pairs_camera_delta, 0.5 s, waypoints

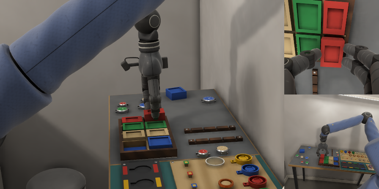R 36 42 1409, 8 95 29, -8 -28 96, 40, tips 0 -31 176, 15 31 178, -15 31 178. Base. Camera 550, -5 -95 -32

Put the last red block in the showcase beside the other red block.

position x=-2 y=+5 z=+4 rotation rx=+1.0 ry=-0.5 rz=+1.2 grip=-15 thumb thumb_x=+0 thumb_y=+12 thumb_z=-3 index index_x=+0 index_y=-9 index_z=-2 middle middle_x=+0 middle_y=-10 middle_z=-2 | base forward=+0 left=+0 turn_left=+0.0
